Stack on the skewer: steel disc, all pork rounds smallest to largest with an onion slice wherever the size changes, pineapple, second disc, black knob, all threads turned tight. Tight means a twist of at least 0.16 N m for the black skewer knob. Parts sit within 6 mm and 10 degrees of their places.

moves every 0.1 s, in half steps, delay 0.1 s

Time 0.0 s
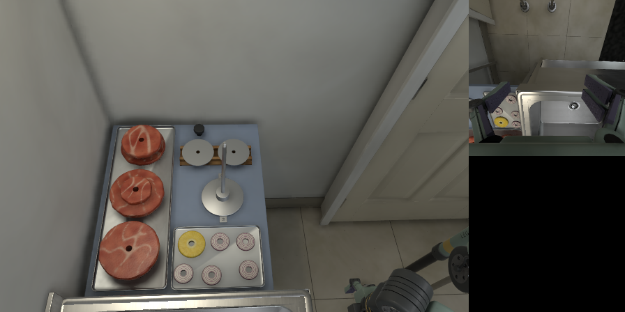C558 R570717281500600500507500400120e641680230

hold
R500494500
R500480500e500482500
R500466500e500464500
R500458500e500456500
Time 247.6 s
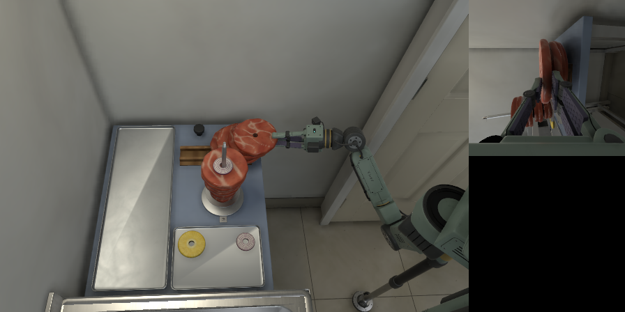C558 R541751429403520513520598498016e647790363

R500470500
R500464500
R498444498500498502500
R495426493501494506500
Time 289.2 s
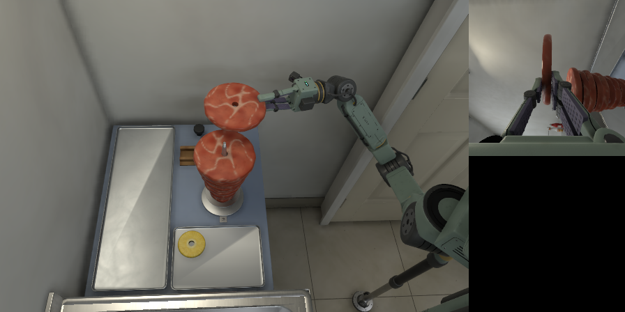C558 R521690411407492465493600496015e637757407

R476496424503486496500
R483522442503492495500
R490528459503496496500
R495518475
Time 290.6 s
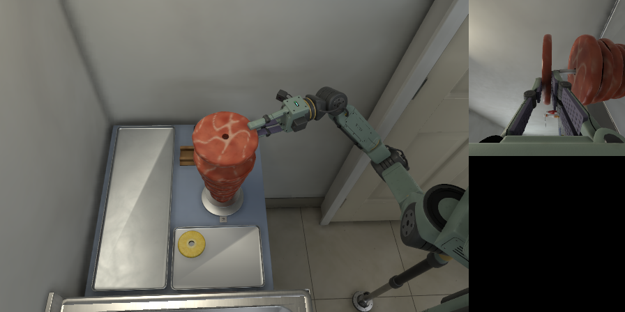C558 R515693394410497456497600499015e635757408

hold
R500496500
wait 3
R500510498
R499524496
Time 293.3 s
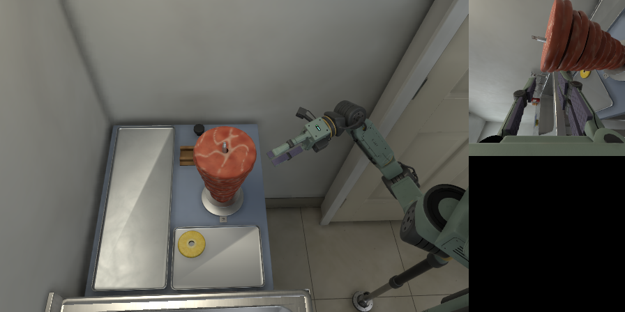C558 R532709379415514449498596530049e645765399

R482526429537492497539
R471526433537494499500
R462526437535494499500
R454526434535492499500
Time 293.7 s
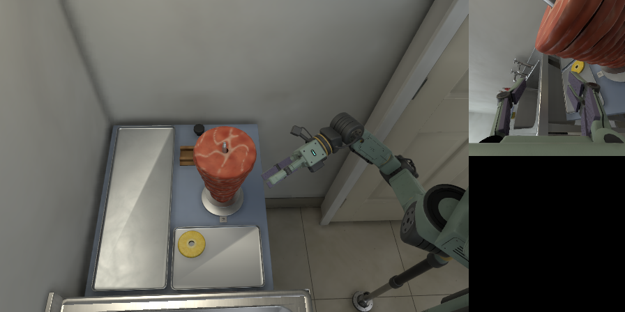C558 R527714366418528450497585552080e642760404

R447528430537492499500
R442532431537492499500
R443536438536492501500
R444544446535490501500
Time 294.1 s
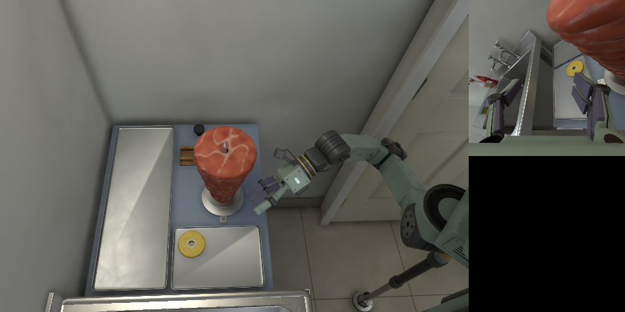C558 R514722349422544455493565576092e623746415

R446552454535490501500
R447560467536490503500
R451564480536490503500
R455560493534490503500
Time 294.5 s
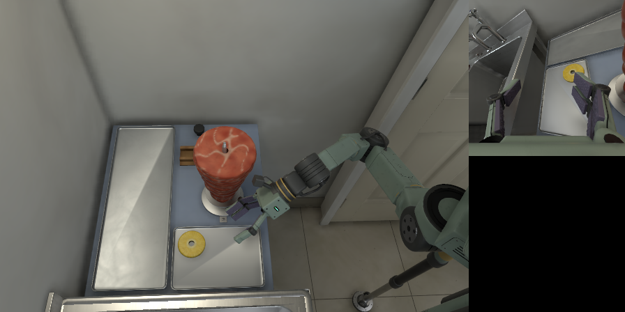C558 R502734340425554462485542590092e609740416

R456554504534490505500
R457548510536490505500
R456542514536492505500
R454544515536492505500
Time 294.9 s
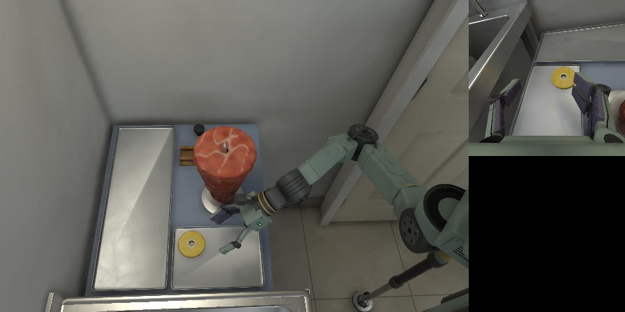C558 R494744340426560470478520595092e603737416

R454546515534492503500
R455548511528492504500
R460544506520494504500
R473536503512498502500
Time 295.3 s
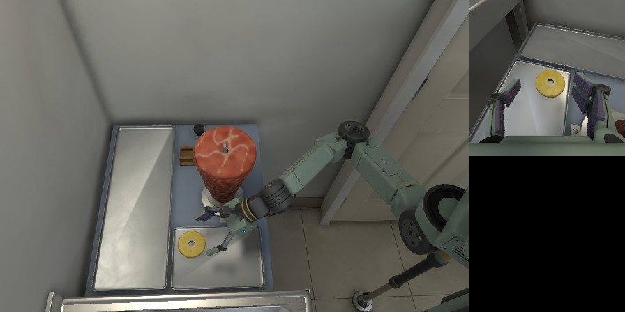C558 R484754343425564481471495596092e595733415

R486524499
R494512499
R498502500
hold
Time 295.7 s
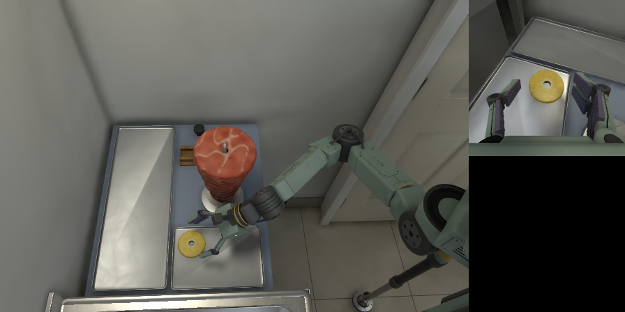C558 R480759344425564483470490595092e592735413

hold
R500500500
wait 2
R494508501
R486516499
R480524496
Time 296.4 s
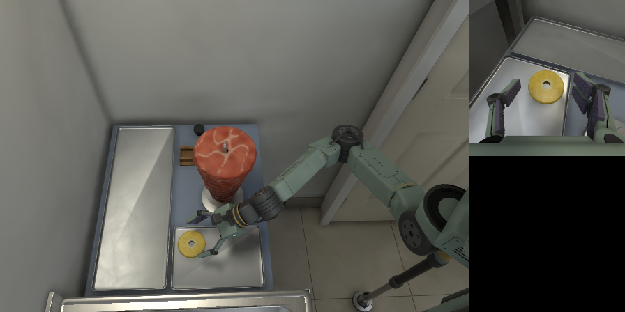C558 R478761344425564483470490595092e591736413

R478530496
R480526496
R487520495
R495512497
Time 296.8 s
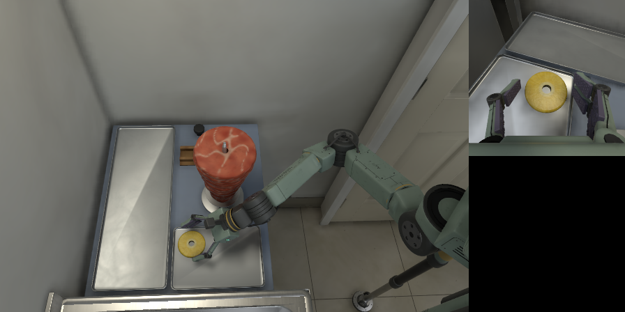C558 R474766343425564483470490595092e589738411

hold
hold
R500500500500500498483
hold
hold
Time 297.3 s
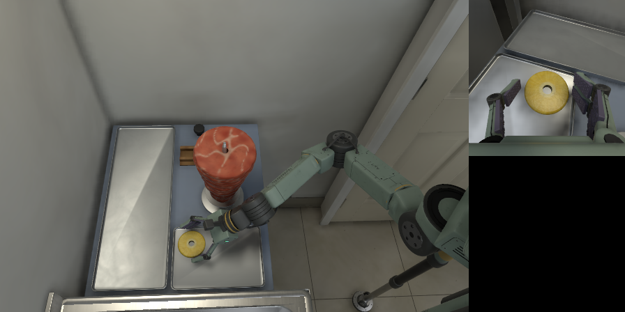C558 R474767342425564483470490595092e588739410

hold
hold
hold
hold
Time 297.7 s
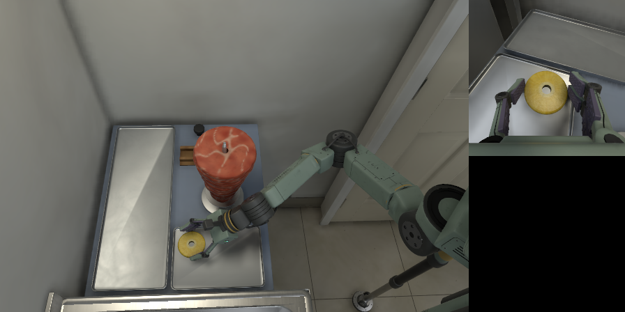C558 R474767342425564483470490595077e588738410

hold
R500486500
R500468500500500502500
R503440496502500502500
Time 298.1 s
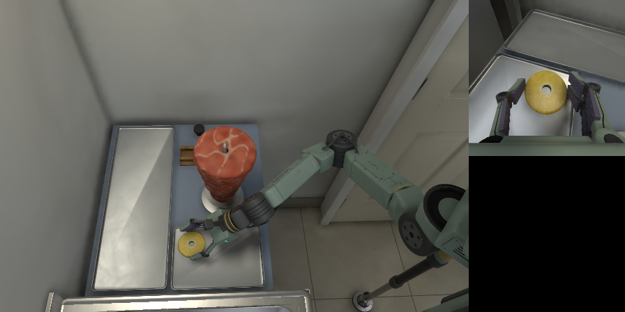C558 R474766342425564484470490595077e588738410

R507418493503502505500
R516404489507502507500e486446509
R521398486509502508500e486440509
R522396490509502508500e488440508
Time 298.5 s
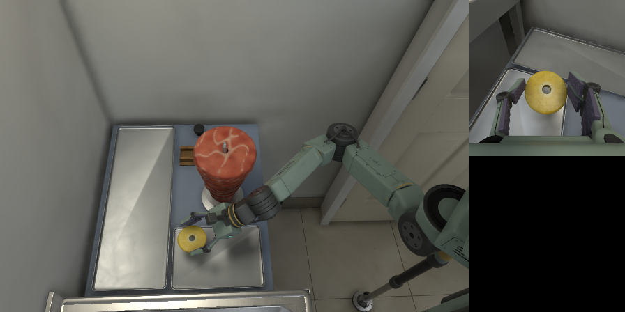C558 R476747341422562487472485595077e585726413

R519396496507500507500e493438507
R512396502504496503500
R506392509500492500500
R502394513498492498500
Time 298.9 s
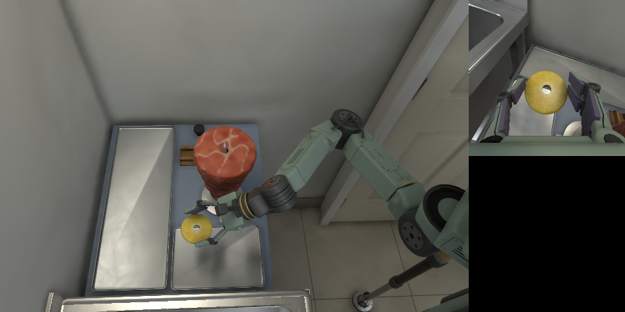C558 R480724340420559488471480594077e584712414

R503394517498494500500
R509402526496496499500
R517408546
R524420564498502498500
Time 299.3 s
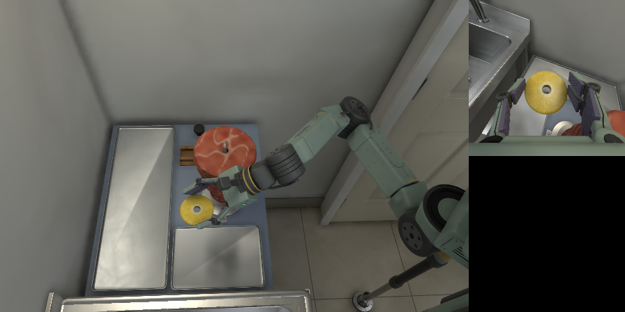C558 R481704344422560484467482593077e585704415

R529432577499502496500
R533444582499502496500
R532450586499504496500
R533454590499504494500
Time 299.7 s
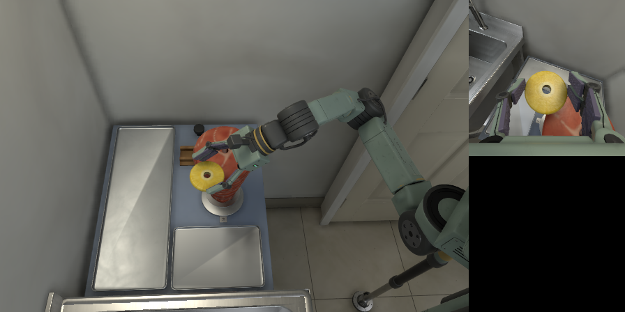C558 R489687362423562484468484593077e597697418

R531464588497502493500e533498509
R524498574495502495500e529522510
R516534552494504499500
R512538533496502499500
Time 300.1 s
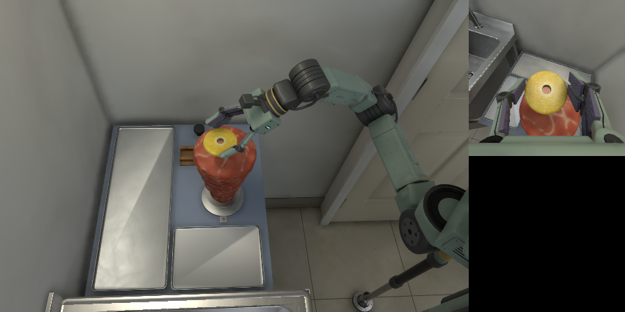C558 R495683380426565484469489595077e605702421

R510522520
R504508509
R502502502500502500500
R500500500
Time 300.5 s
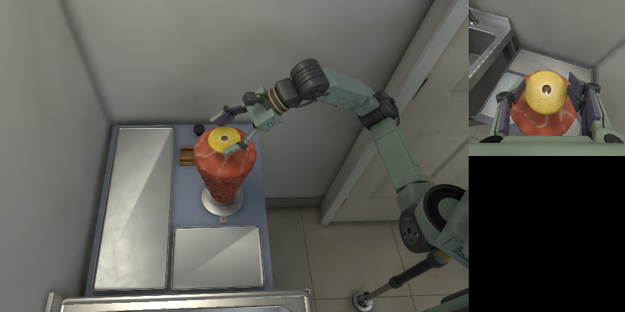C558 R496687383426565483470490595077e607705421

hold
hold
R500508502
R502516502
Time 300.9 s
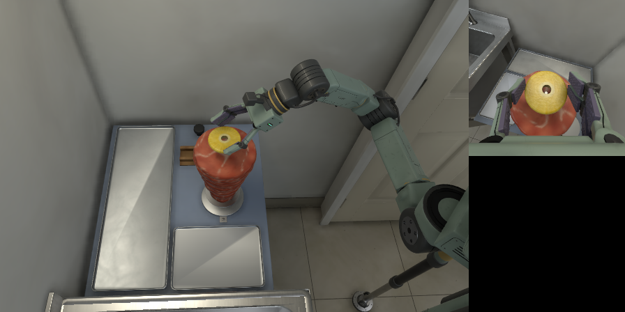C558 R496688383425565484470490595077e607705421

R502526502
R500532500
R500536500
R500532500
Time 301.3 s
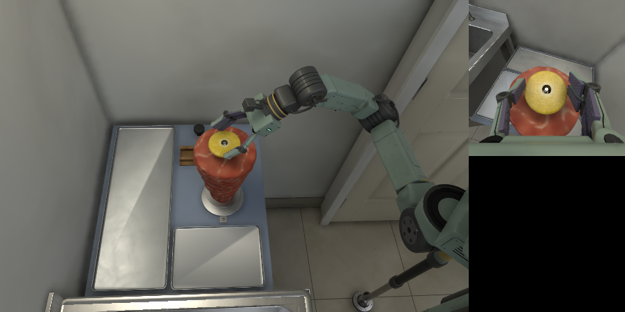C558 R497695384425565484470490595077e609709422

R500526500
R500520500500500500514
hold
R500504500
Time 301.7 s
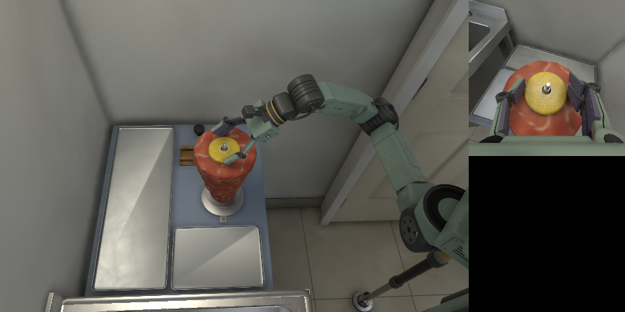C558 R497699384425564484470490595082e610713422

hold
R500500500
hold
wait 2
R512496502
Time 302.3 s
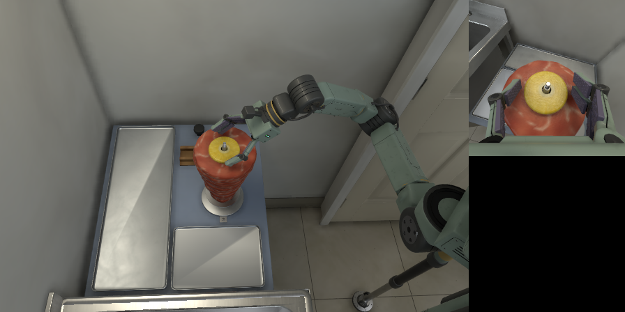C558 R497699384425564484470490595091e610712422

R527490506
R551478512
R563472521
R540474545496502499500
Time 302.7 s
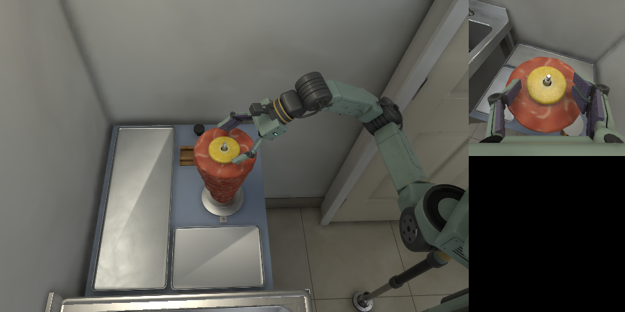C558 R505696386425564484471490595091e618712423

R504482570491504496529
R469494582489506496500e484502499
R449504584488508498500e466502497
R439512580488508498500e462502496
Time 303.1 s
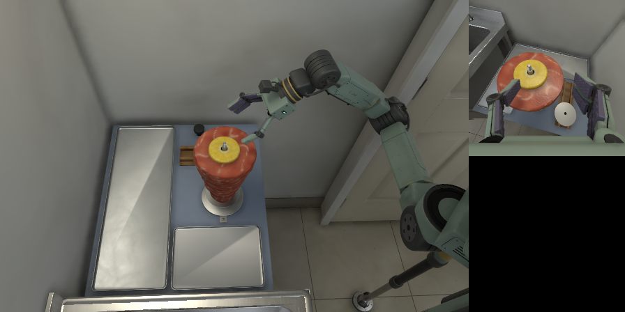C558 R504692401426565482474497596100e616712422

R437516581490508498500e456502495
R437522579490510500500e460502494
R442530578489512502500e464504495
R453548574493516503500e478520496
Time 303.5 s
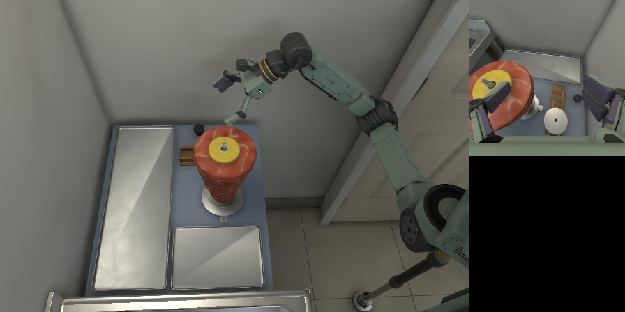C558 R490696419425564481480506598120e607713421

R468566567495518505500
R486580548498518510500
R502596529500520510500
R504602509500520508500
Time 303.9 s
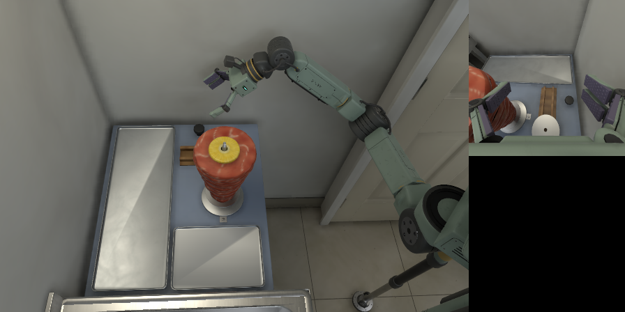C558 R485709430422560486490509599120e607721421

R503600496501520506500
R512602490504522501500
R529592487507520497500e543564480
R552580484509520494500e553560478
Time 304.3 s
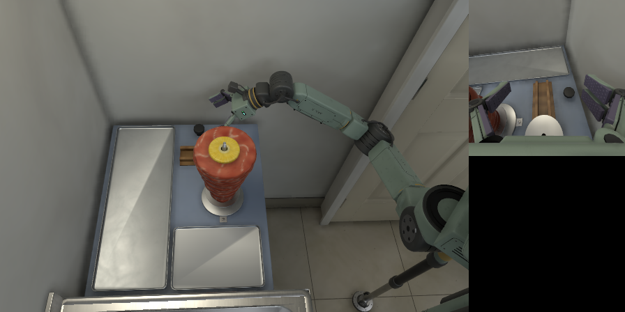C558 R487734430418557502507507600120e619741417

R571566482510520492500
R582556478511520488500
R580550477511520488500
R561552482511516488500
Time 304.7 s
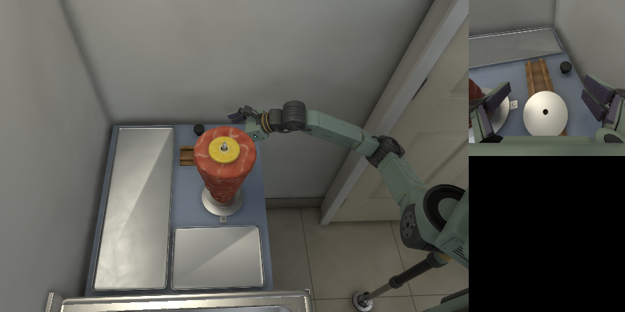C558 R503748426423561519523498597120e633751411

R537552487508512489500
R513540495
R498528500501502496500
R495514503
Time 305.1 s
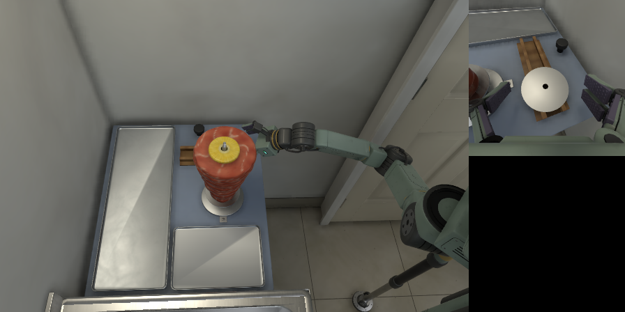C558 R510757424428564528530492595120e637755409

hold
hold
hold
hold
R494508501
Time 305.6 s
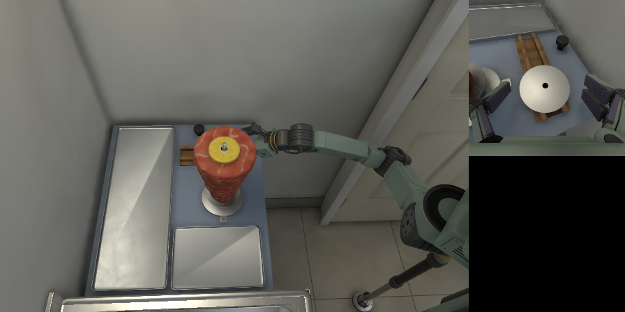C558 R509759424429564528530492595120e636756408

R487518502
R481530504
R478534506
R481530504
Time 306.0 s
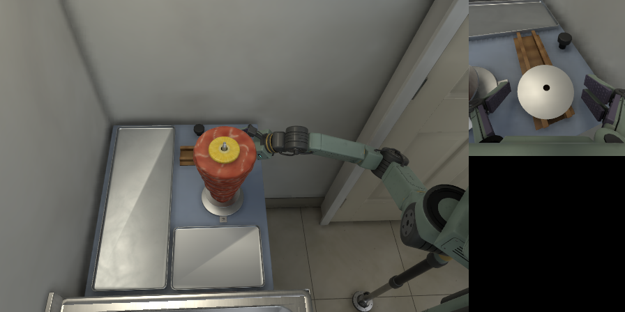C558 R505765425429564528530492595120e633758408

R487522504
R493512503
hold
hold
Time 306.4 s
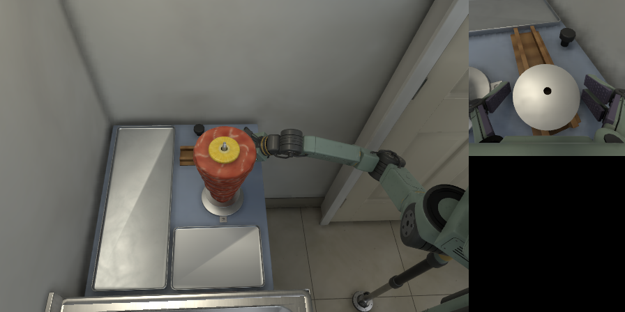C558 R503768425429564528530492595120e632759407

R500500500500500500481
hold
hold
hold
hold
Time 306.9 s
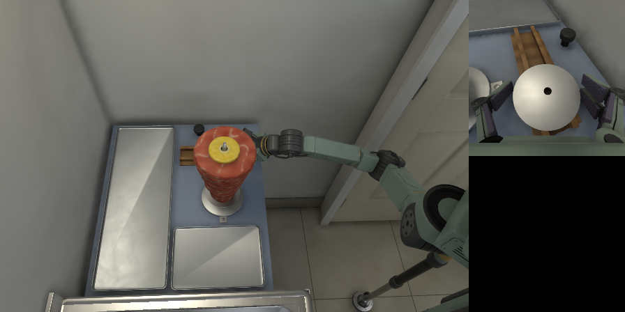C558 R503768425429564528530492595110e632759407

hold
hold
R500500500500500500495
hold
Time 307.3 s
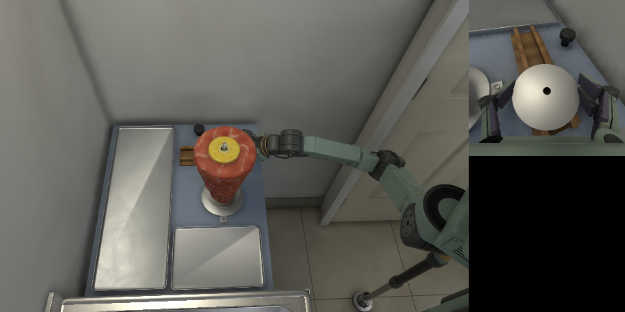C558 R503768425429564528530492595104e632759407

hold
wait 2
R500486500
R500470500
R492446500500498502500
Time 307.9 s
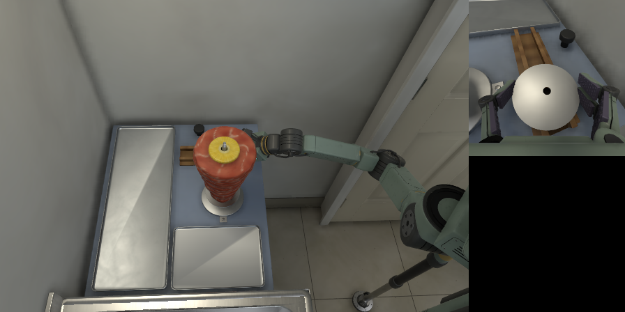C558 R503766425429564528530492595104e632758407

R481426502498496502500
R464416507493494503500
R449412510491492504500
R447412512491488504500
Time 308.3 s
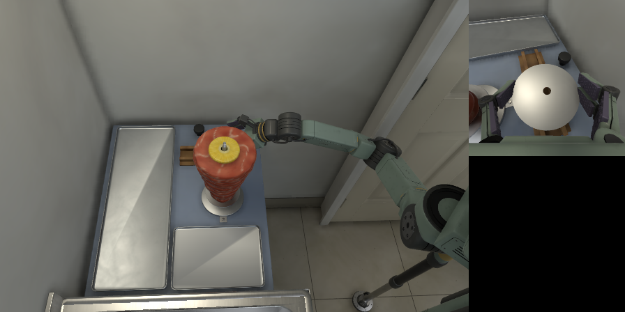C558 R498750426427564523527496596104e626750413

R452410515491488504500
R464406515493488505500
R476402516495486505500
R487400512497488504500
